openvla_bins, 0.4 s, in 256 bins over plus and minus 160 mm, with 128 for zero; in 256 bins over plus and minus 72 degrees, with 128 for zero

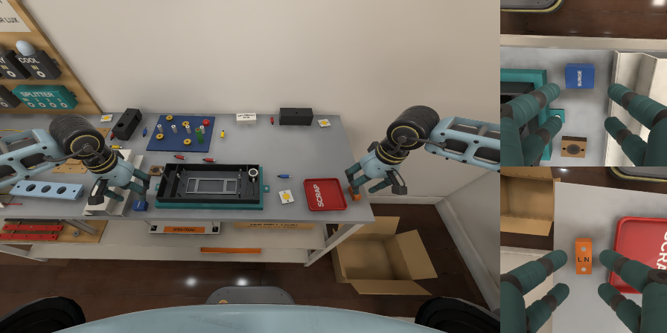R 316 51 581, 1 57 82, -100 8 -5, 28, tips 19 -22 131, 19 22 131, -19 22 131, -19 -22 131. L -323 70 567, 0 57 82, -100 0 0, 43, tips 19 29 131, 19 -29 131, -19 -29 131, -19 29 131. Base. Head 0 55. Camera 1367, 0 -57 -82

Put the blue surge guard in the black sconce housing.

128 128 128 128 128 128 65 128 128 128 128 128 128 128 128 128 128 128 128 129 131 133 128 128 128 99 128 128 128 128 128 128 128 128 128 128 128 128 128 128 128 128 128
